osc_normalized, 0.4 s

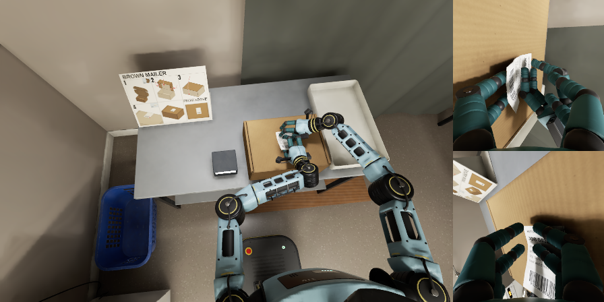R 673 -69 167, 21 66 -72, -23 -68 -70, 12, tips 18 -14 131, 19 14 131, -19 14 131, -19 -14 131. L 605 -73 197, 82 0 -57, 57 0 82, 52, tips 19 34 131, 19 -34 131, -19 -35 131, -19 34 131. Base. Camera 257 218 1060, 37 -1 -93, -10 -99 -3

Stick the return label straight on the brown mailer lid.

[-0.024, 0.004, 0.002, 0.000, 0.000, 0.000, 0.79, 0.000, 0.000, 0.000, 0.000, 0.000, 0.000, 0.000, 0.000, 0.000, 0.000, 0.000, 0.000, -0.256, 0.080, 0.053, 0.000, 0.000, 0.000, 0.08, 0.000, 0.000, 0.000, 0.000, 0.006, -0.005, 0.000, 0.000, 0.000, 0.000, 0.000, 0.000, 0.000, 0.000, 0.000]
